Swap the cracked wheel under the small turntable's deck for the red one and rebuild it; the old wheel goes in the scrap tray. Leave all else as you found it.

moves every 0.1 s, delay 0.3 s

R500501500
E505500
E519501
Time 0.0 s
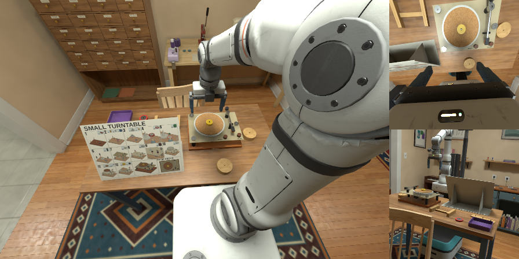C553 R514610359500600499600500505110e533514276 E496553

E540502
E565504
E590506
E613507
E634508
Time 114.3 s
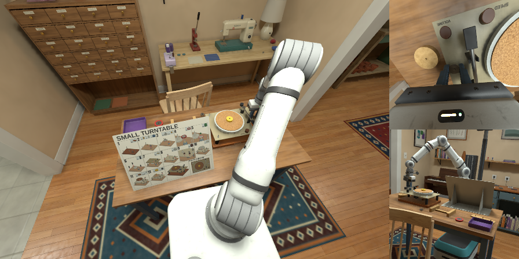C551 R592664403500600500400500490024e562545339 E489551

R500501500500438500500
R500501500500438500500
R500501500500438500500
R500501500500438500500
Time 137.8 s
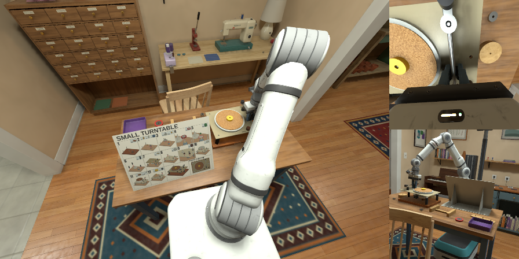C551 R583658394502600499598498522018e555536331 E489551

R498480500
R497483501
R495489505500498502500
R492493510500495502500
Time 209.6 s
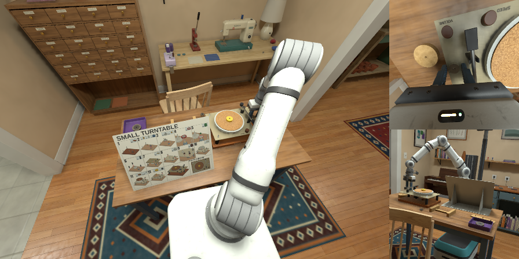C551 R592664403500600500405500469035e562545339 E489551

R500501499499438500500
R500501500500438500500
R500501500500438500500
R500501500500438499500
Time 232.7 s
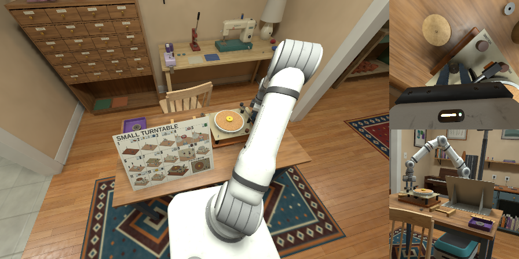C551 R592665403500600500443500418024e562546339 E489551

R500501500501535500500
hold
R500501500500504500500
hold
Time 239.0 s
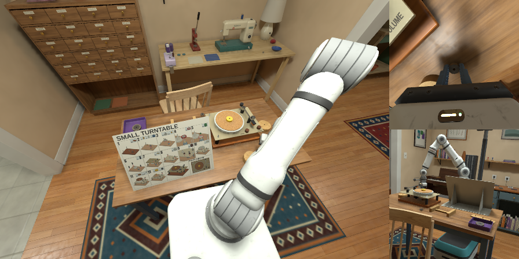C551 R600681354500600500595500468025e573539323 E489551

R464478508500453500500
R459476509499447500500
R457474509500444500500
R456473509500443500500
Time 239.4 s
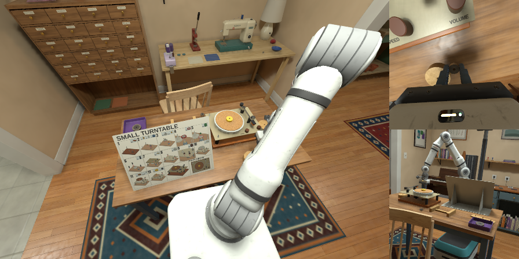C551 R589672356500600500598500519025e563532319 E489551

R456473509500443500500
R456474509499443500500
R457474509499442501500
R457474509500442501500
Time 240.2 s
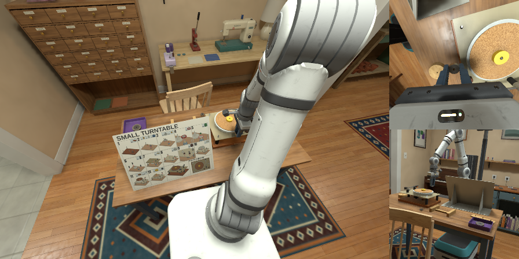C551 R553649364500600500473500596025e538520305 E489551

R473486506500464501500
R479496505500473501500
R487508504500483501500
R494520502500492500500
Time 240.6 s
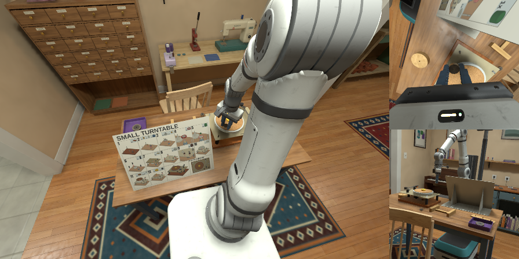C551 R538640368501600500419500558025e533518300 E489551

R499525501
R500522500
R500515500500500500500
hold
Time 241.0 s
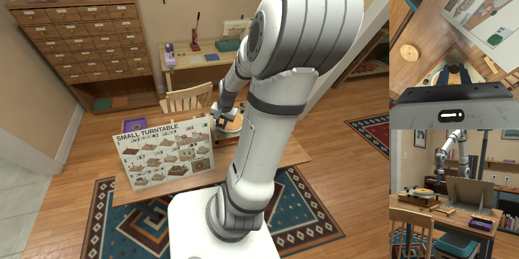C551 R535646369500600500410500544025e532519305 E489551

hold
hold
R500511499
R500521498
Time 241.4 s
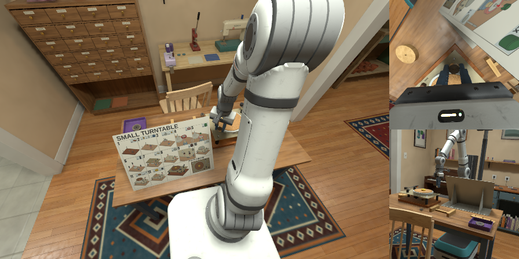C551 R535649369500600500410500544025e532520308 E489551

R500524498
R500520499
R500512500
hold
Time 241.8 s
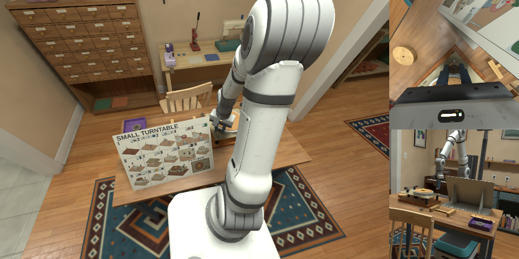C551 R535656368500600500410500544025e532522313 E489551

hold
hold
R500501499
R500502499
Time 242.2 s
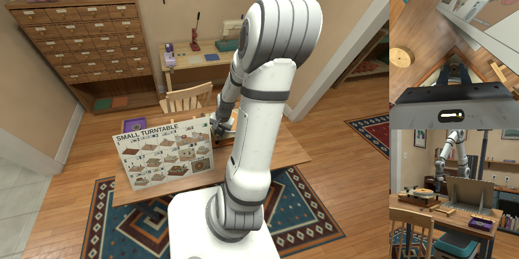C551 R535658368500600500410500544025e532523315 E489551

R500504500
R500506500
R500506500
R500504500
hold
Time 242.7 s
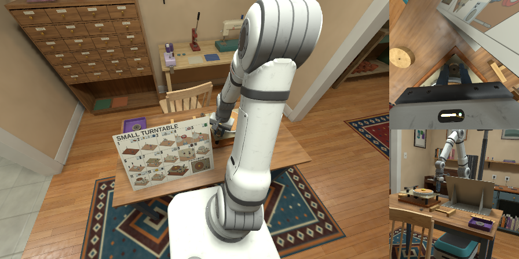C551 R535659368500600500410500544025e532524316 E489551

R500502500
hold
hold
R500504500
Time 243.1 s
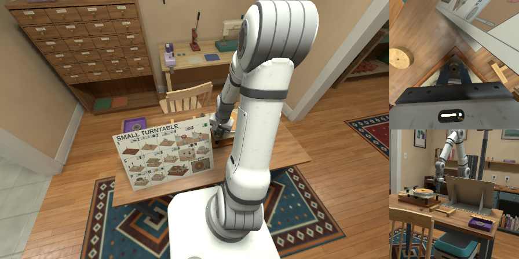C551 R535660368500600500410500544025e532524317 E489551

R501507500
R501508500
R500506500500504500500
R500504500500522500500
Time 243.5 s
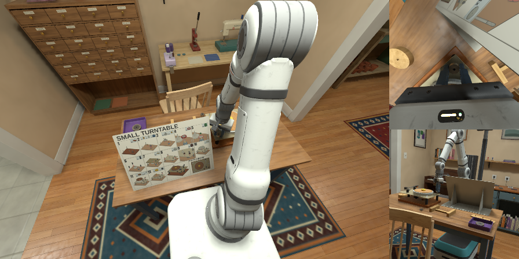C551 R535661368500600500410500544025e532525318 E489551

R500503500500542500500
R500502500500553500500
R501502500500555500500
R501502499500555501500
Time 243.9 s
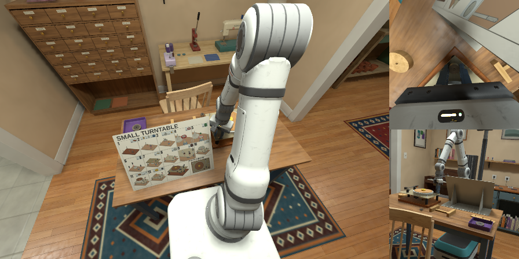C551 R535663368500600500422500562024e533525319 E489551

R501502499500556501500
R501502499500556500500
R501502499500555500500
R501502499500555500500
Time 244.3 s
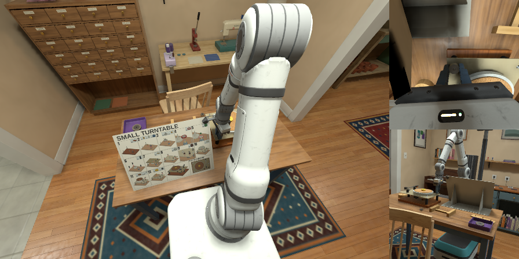C551 R535663368500600500479500598024e533526319 E489551

R501502499500556500500
R501502498500556500500
R501502498500555501500
R501502498500555501500
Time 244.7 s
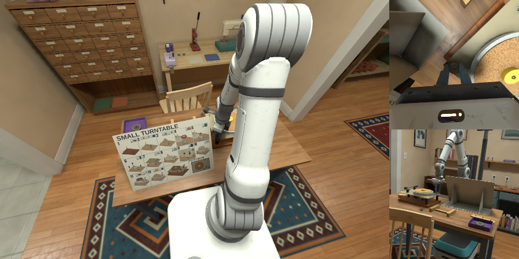C551 R535663368500600500563500577024e532526320 E489551

R501502498500556500500
R500502498500556500500
R500502498500552501500
R500502498499533501500
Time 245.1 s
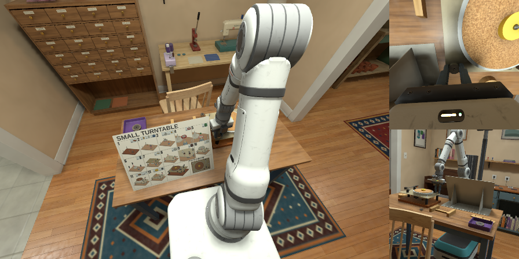C551 R535663368500600501600500508024e533526319 E489551

hold
R500502498500502500500
hold
hold
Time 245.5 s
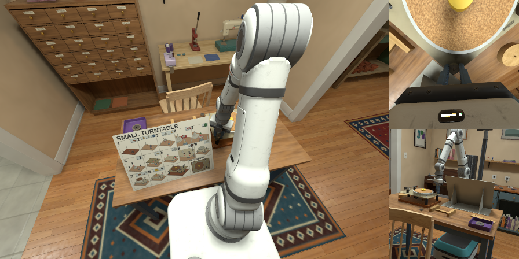C551 R535663368500600500587500451024e533526320 E489551

R500502498499500500511
hold
hold
hold
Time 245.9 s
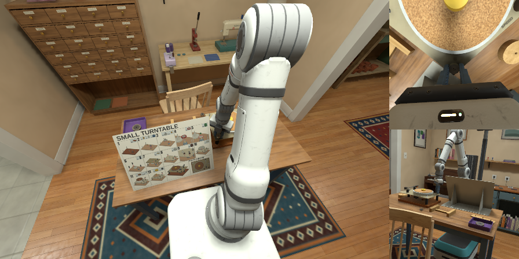C551 R535663368500600501587500450024e532526319 E489551

hold
hold
R500501500500495500500
R500501500500475500500
R500501500500452500500
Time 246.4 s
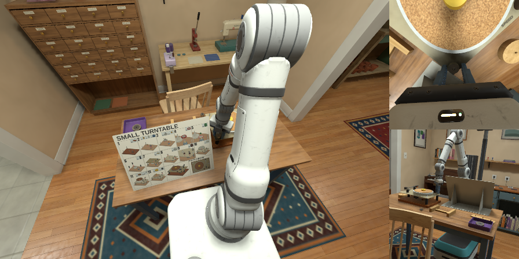C551 R535663368500600500587500450035e532526320 E489551

R500501500500440500500
R500501500500438500500
R500501500500438500500
R500501500500438499500
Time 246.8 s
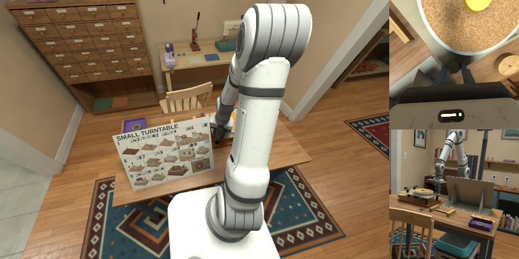C551 R535663368500600500599500483035e533526320 E489551

R500500500500438499500
R500500500500438499500
R500501500500438500500
R500501500500438500500
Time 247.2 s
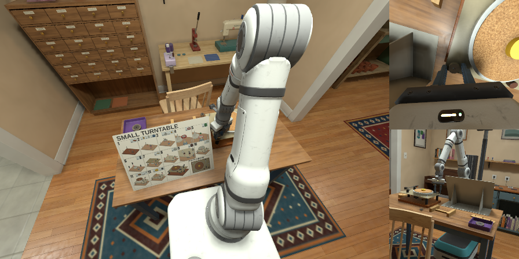C551 R535663368500600500567500574035e532526320 E489551

R500501500500438500500
R500501500500438499500
R500501500500438499500
R500501500500442500482
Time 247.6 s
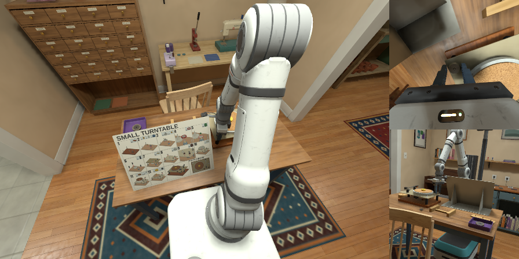C551 R535663368500600500484500599035e533526319 E489551

R500501500500463500500
R501501500500486500500
R500501500
R500501500500500500500
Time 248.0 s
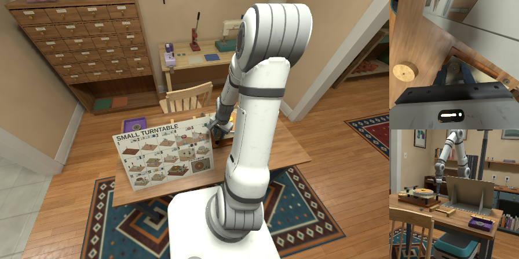C551 R535663368500600500416500554035e533526320 E489551

hold
R501501500500504500500
R501501500500525500490
R501501500500548500500
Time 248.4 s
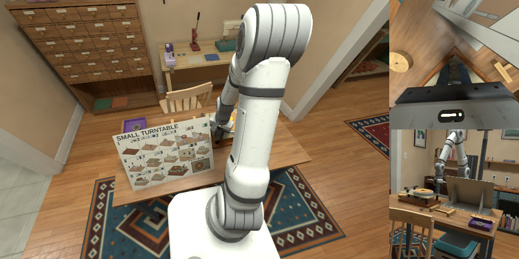C551 R535663368500600500413500549024e532526320 E489551

R501501500500560501500
R501501500500562501500
R501501500500563500500
R501501500500563500500
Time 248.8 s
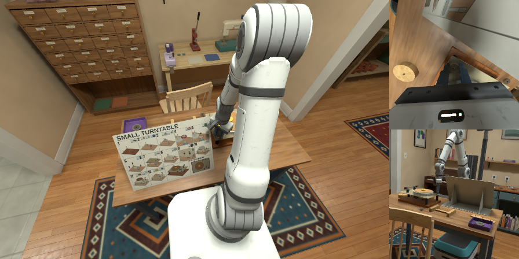C551 R535663368500600500443500582024e533526320 E489551

R501501500501563500500
R501501500501562500500
R501501500500562500500
R501501500500563500500
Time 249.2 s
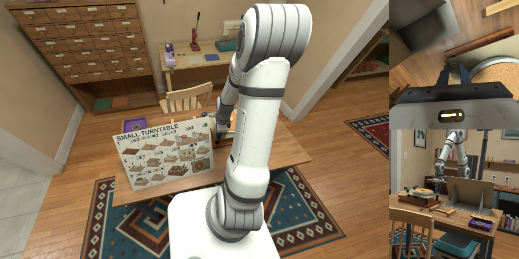C551 R535663368500600500529500596024e533526320 E489551

R501501500501563500500
R501501500500562500500
R500501500500562500500
R500501500501559500500
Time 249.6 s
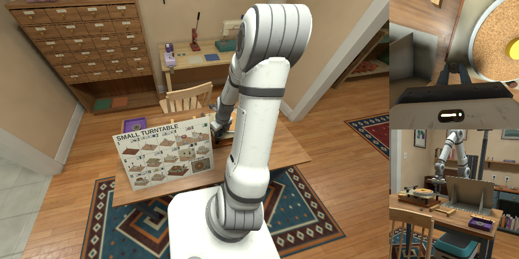C551 R535663368500600500593500537024e533526320 E489551

R500501500501538500500
hold
R500501500500502500500
hold
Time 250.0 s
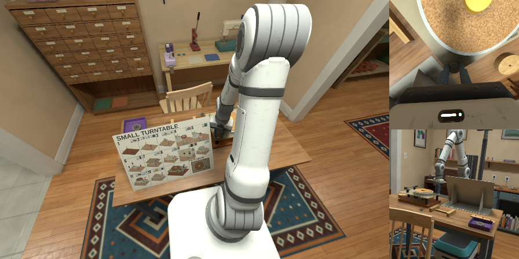C551 R535663368500600500589500455024e532526320 E489551

hold
R500501500500500500511
hold
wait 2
R500501499500496500500
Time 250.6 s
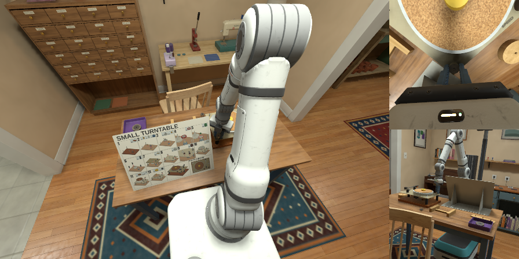C551 R535663368500600500587500451024e532526320 E489551

R500501499500475500500
R500501500500452500500
R501501500500441500500
R501501500500439500500
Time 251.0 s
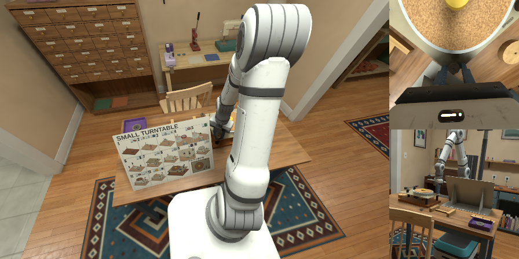C551 R535663368500600500590500456035e532526320 E489551

R500501500500438500500
R499501500500437499500
R500501500500438499500
R500501500500438500500
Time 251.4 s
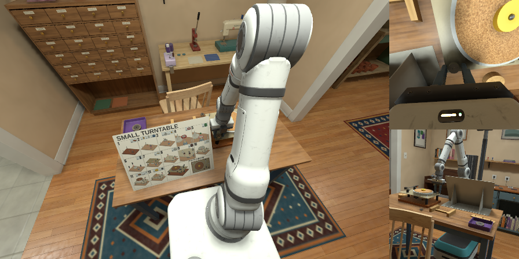C551 R535663368500600500596500527035e533526320 E489551

R500501500500438500500
R500501500500438500500
R500501500500438499500
R500501500500438499500
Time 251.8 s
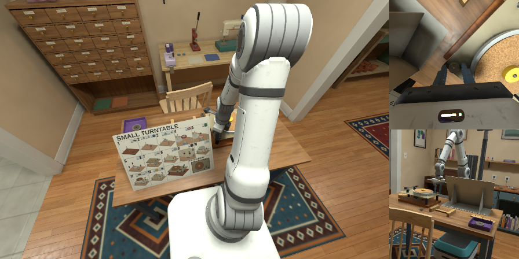C551 R535663368500600500528500596035e533526320 E489551

R500501500500438500500
R500501500500442500482
R501501500500463500500
R500501499500485500500
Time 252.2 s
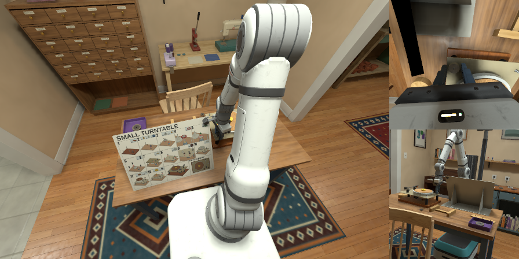C551 R535663368500600500443500582035e533526320 E489551

hold
R500501500
hold
R500501500500505500500
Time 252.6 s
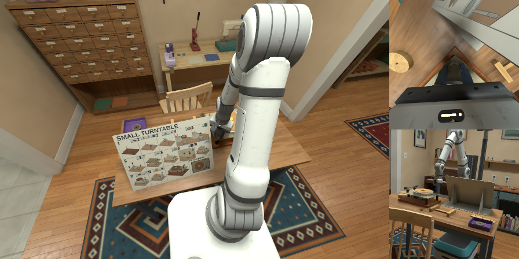C551 R535663368500600500413500549025e533526320 E489551

R500501500500525500500
R500501500500547500490
R500501500500559500500
R500501500500562500500
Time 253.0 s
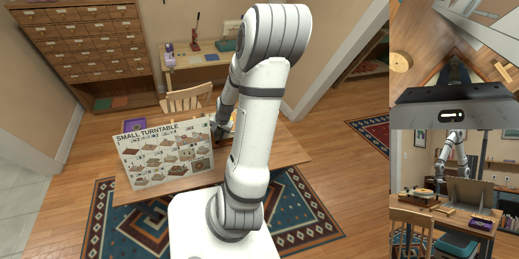C551 R535663368500600500416500554024e533526320 E489551

R500501500500563500500
R500501500501562501500
R500501500501562501500
R500501500500562500500
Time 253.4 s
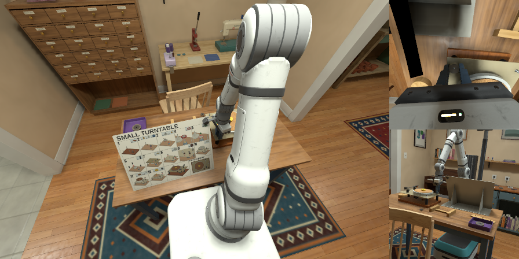C551 R535663368500600500473500596024e532526320 E489551

R500501500500562500500
R500501500500562500500
R500501500500562501500
R500501500501562501500
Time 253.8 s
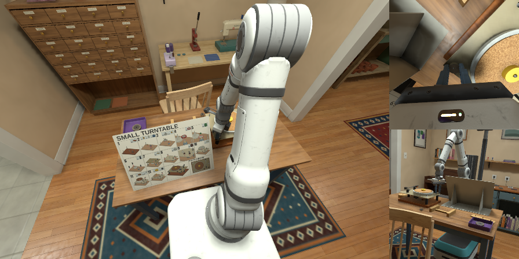C551 R535663368500600500567500574024e532526320 E489551

R500501500500563500500
R500501500500559500500
R500501500500537500500
R500501500500514500500
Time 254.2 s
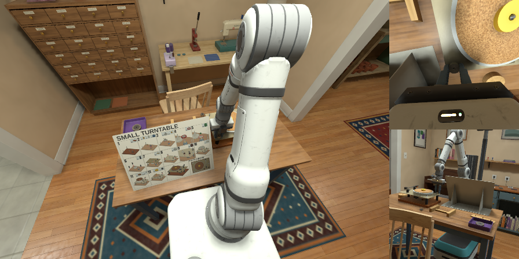C551 R535663368500600500600500494024e533526320 E489551

hold
hold
R500501500500500500511
hold
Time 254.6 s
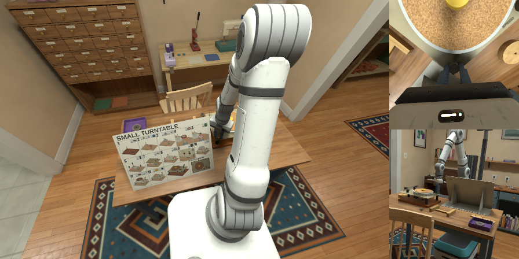C551 R535663368500600500587500451024e532526320 E489551

hold
hold
R500501500500496500500
R501501500500475500500
R501501500500452500500
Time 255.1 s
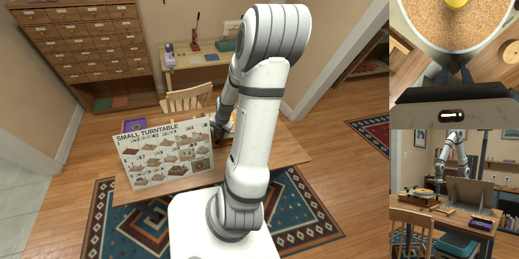C551 R535663368500600500587500451035e532526320 E489551

R500501500500441500500
R500501499500439500500
R500501499500438500500
R500501500500437500500
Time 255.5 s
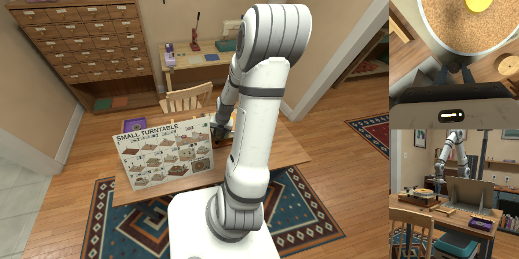C551 R535663368500600500600500494035e533526320 E489551

R500501500500438499500
R500501500500438499500
R500501500500438500500
R500501500500438500500
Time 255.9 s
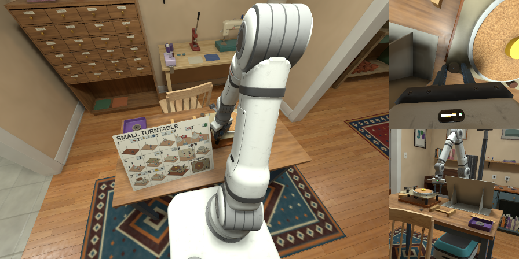C551 R535663368500600500567500574035e533526320 E489551

R500501500500438500500
R500501500500438499500
R500501500500438500500
R500501500500442500482
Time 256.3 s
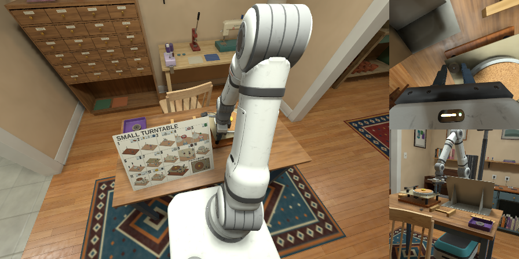C551 R535663368500600500484500599035e533526320 E489551

R500501500500463500500
R500501500500485500500
hold
hold
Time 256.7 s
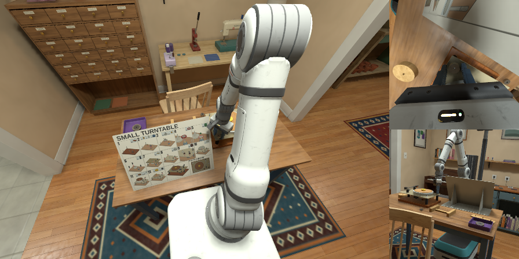C551 R535663368500600500416500554035e533526320 E489551

hold
R500501500500505500500
R500501500500525500490
R500501500500547500500
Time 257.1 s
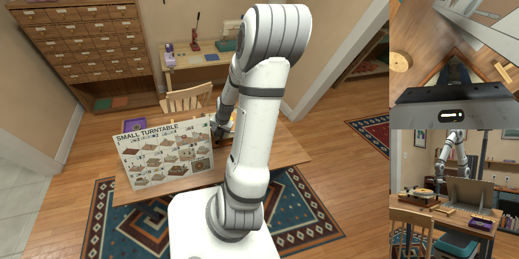C551 R535663368500600500413500549024e533526320 E489551

R500501500500560500500
R500501500500562500500
R500501500501562500500
R500501500501562500500
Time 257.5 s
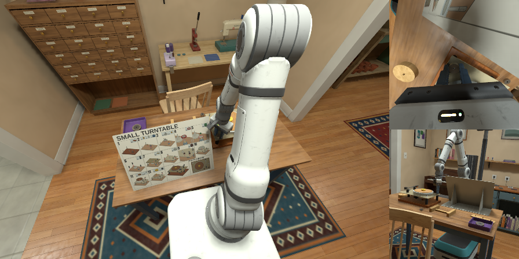C551 R535663368500600500443500582024e533526320 E489551

R500501500501562501500
R500501500501562501500
R500501500500562500500
R500502500500562500500
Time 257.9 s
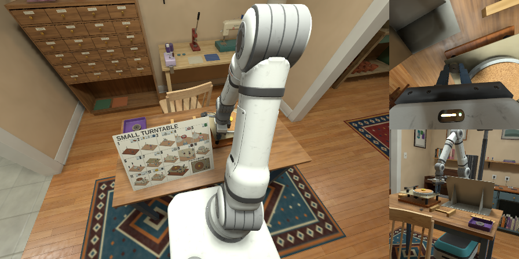C551 R535663368500600500529500596024e532526320 E489551

R500501500500563501500
R500501500500563501500
R500501500500562501500
R500501500500558501500
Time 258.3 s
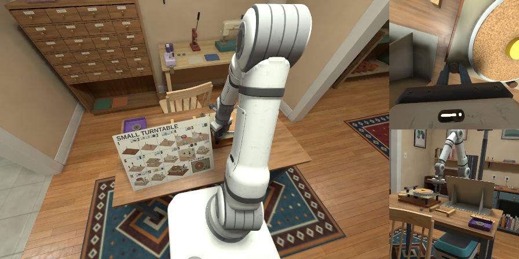C551 R535663368500600500593500537024e532526320 E489551

R500501500500537500500
R500501500500515500500
hold
hold
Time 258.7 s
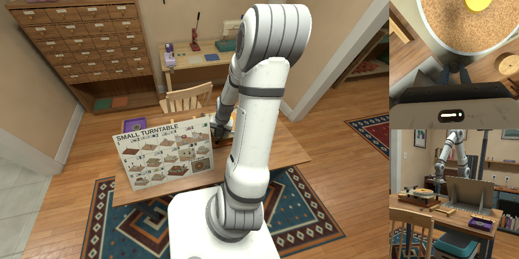C551 R535663368500600500590500456024e532526320 E489551

R500501500501500500511
hold
hold
hold
